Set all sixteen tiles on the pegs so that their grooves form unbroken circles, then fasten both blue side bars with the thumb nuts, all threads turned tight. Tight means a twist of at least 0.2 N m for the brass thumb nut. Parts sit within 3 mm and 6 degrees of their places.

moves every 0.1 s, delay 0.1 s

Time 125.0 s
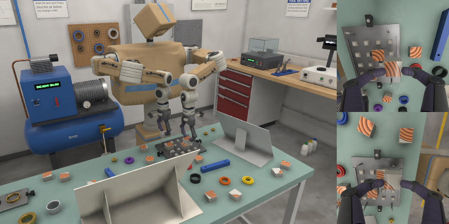C524 R496655536500600500451500587031t500475631i500522631e462562501 L527655520499600500548500412031t500525630i500478631e560563554

hold
hold
hold
hold
hold
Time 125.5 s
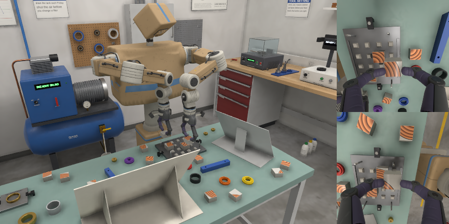C524 R495655536500600500451500587031t500475631i500522631e463562502 L527655520500600500548500412031t500525630i500478631e561563554

hold
hold
hold
hold
hold
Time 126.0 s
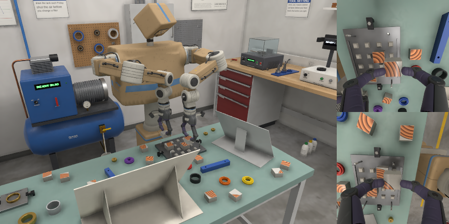C524 R495655536500600500451500587031t500475631i500522631e463562502 L527655520500600500548500412031t500525630i500478631e561563554

hold
Rt500508496i500489496
hold
L500498502
hold
hold
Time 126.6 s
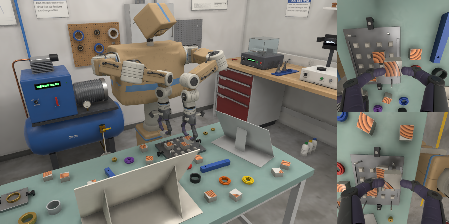C524 R495655536500600500451500587031t500475630i500523631e463562502 L527655520500600500548500412031t500525630i500478631e561563554

L500499501
hold
R499500502 L500500501
R500506504 L501506503
R500512506 L501513504
R500514507 L502515505
R499513506 L502514504
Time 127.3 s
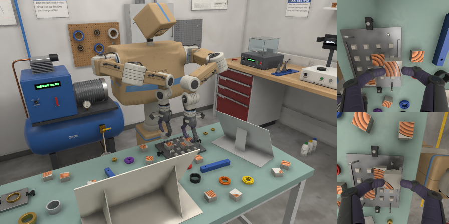C524 R495660538500600500451500587031t500475630i500523631e464565503 L527660521500600500548500412031t500525630i500478631e562566554

R499513504 L501513503
R499513502 L499513502
R500512500 L499512502
R500510498 L498510503
R500508499 L498507503
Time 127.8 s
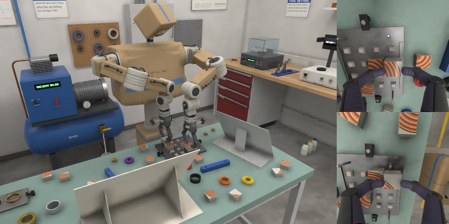C524 R496667538500600500451500587031t500475630i500523631e465571504 L528667522500600500548500412031t500525630i500478631e561571554

R499506500 L499506502
R499504501 L499504501
R499502501 L499502501
hold
hold
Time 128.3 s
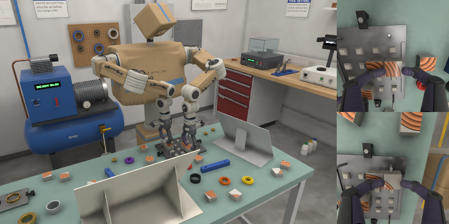C524 R496670538500600500451500587031t500475630i500523631e465573504 L527670522500600500548500412031t500525630i500478631e561573554

hold
Rt500504498i500494497 Lt500496498i500506497
R500498501t500499500i500499500 L500497501t500499500i500501500
Rt500498500i500502500 Lt500502500i500498500
Rt500495500i500505500 Lt500505500i500495500
R499498501t500493500i500509500 Lt500507500i500491500
R499497501t500495500 L499498501
R499493501i500504499 L499493501t500502500
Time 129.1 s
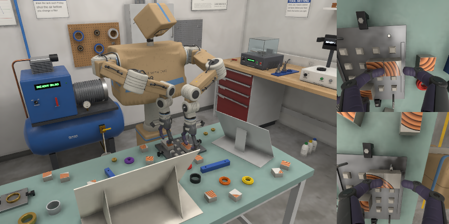C524 R496669538500600500451500587042t500469630i500528632e465572504 L528670522500600500548500412042t500531631i500472631e561572554

R499488500500501500500 L500487501
R498479497500503500500 L501477502500499500500
R497472491500507500500t500501500 L504466502500497500500
R492473474500519500500 L513454502500490500500e514464506
R487478456500531501500 L523447502501484500500e517455511
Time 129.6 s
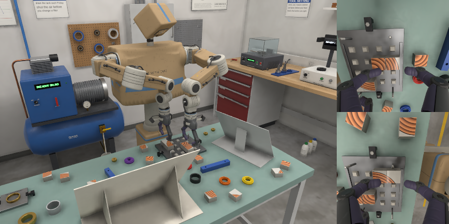C524 R495660534501600500459500591046t500468630i500531631e460565499 L529658522499600500551500414046t500532631i500469631e565562556

R484486446500538501500e462487476 L530445502501479500500e521454517
R483494443500540500500e463487481 L534447503501477500500e519458520
R484497441500541500500e465492484 L537447503501475500500e517459523
R484499442500540500500 L538448504501473500500e514461525
R483499443499540500500 L541449507501470500500e512463527
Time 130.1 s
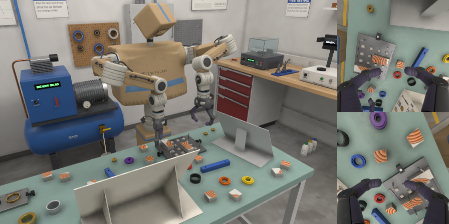C524 R488655504500600501530499595045t500469630i500531631e441560489 L547630523500600499581500442046t500532631i500469631e576539568

R484499447499537500500 L544453511501466500500e513468529
R488499458499530500500 L548463519501461500500e518477532
R492499472499521500500 L550474527501457500500e521484534
R496498485499512500500 L552484535501453500500e526492537
R498498496 L552492539501452500500e526496539
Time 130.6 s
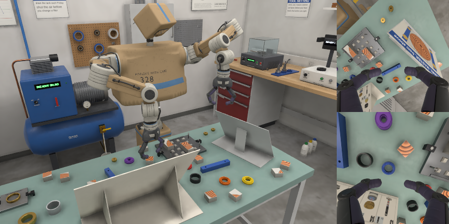C524 R482655481500600500576500566045t500469630i500531631e433562486 L572610532500600499600501509046t500532631i500469631e587527588

L550498541501452500500e525502538
L549499542501451499500
L549500542501450499500e520508538
L549500541501451499500e515506536
L546499539501454499500e512508532
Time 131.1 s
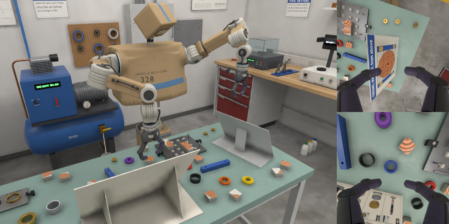C524 R482655481500600500576500565045t500469630i500531631e433562486 L599610554499600499554501584046t500532631i500469631e599529611

L544499537501456499500e511510527
L535500530501465499500e507509519
L525499522501474499500
L512498511501486499500
hold
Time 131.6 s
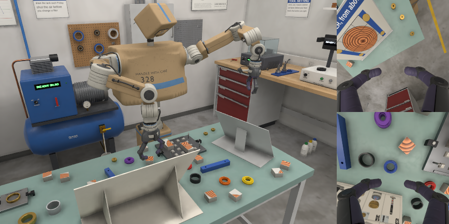C524 R482655481500600500576500565045t500469630i500531631e433562486 L617610570499600500492500600046t500532631i500469631e603534622

hold
hold
hold
L499499501
R499499501
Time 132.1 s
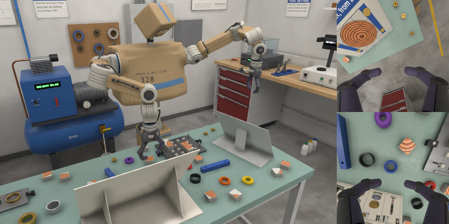C524 R482655481500600500576500565045t500469630i500531631e433562486 L618610571500600500490500600046t500532631i500469631e603534622

R499499501
hold
hold
B500500498
L498498501 B500500492
B500500483
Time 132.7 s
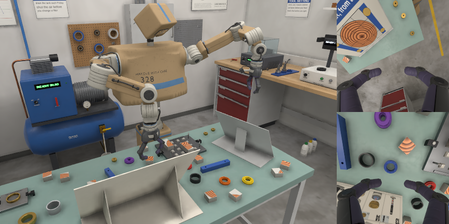C524 R481655481500600500577500564045t500469630i500531631e432562487 L618610569500600500491500600046t500532631i500469631e603534620

B499500473
B499501464
B500501455
B500500447
B499500440
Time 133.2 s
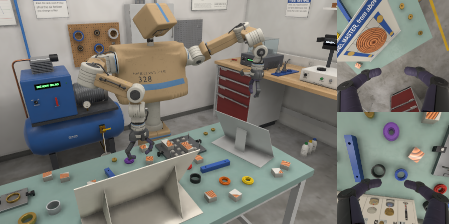C524 R464655481500600500585500552045t500469630i500531631e417562494 L613610549500600500506500600046t500532631i500469631e606534601

B499500433
B499500429
B499500424
B499500420
B499500418
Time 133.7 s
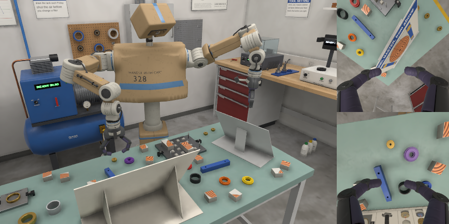C524 R434655489500600500596500527045t500469630i500531631e392562514 L595610514500600500533500594046t500532631i500469631e603534566

B498500418
B498500417
B499500421
B499500421
B499500424
